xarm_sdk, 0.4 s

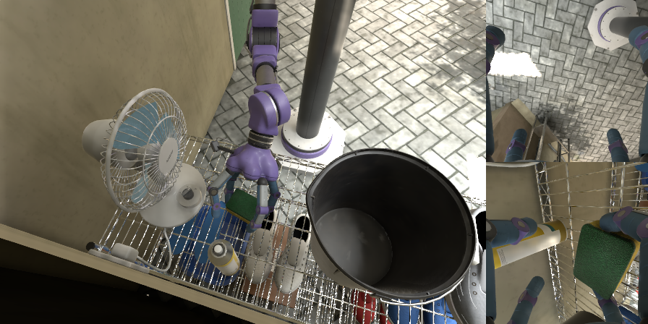R 818 -381 84, 67 -31 -67, -13 84 -53, 115, tips 0 -65 179, 70 -2 179, -2 69 179, -64 0 179. L 329 363 441, 0 0 -100, 0 -100 0, 195, tips 0 110 179, 110 0 179, 0 -110 179, -110 0 179. Camera 1050 -326 759, -49 -6 -87, 2 100 -8
right.set_servo_cartesian([817.9, -380.8, 83.8, -141.8, 31.7, -148.8])
right.set_gripper_position(499)
right.move_thumb(0.0, -64.8, 178.5)
right.move_index(70.2, -1.7, 178.6)
right.move_middle(-1.8, 69.5, 178.8)
right.move_ring(-63.9, 0.0, 178.6)
left.set_servo_cartesian([328.5, 363.4, 441.0, 180.0, 0.0, 0.0])
left.set_gripper_position(850)
left.move_thumb(0.0, 109.8, 178.8)
left.move_index(109.9, 0.0, 178.8)
left.move_middle(0.0, -109.9, 178.8)
left.move_ring(-109.9, 0.0, 178.8)

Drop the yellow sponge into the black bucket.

right.set_servo_cartesian([813.9, -376.6, 96.6, -141.8, 31.6, -148.8])
right.set_gripper_position(501)
right.move_thumb(0.0, -68.1, 178.8)
right.move_index(65.7, 1.3, 178.9)
right.move_middle(1.4, 66.2, 179.1)
right.move_ring(-68.0, 0.0, 178.9)
left.set_servo_cartesian([328.5, 363.5, 440.9, 180.0, 0.0, 0.0])
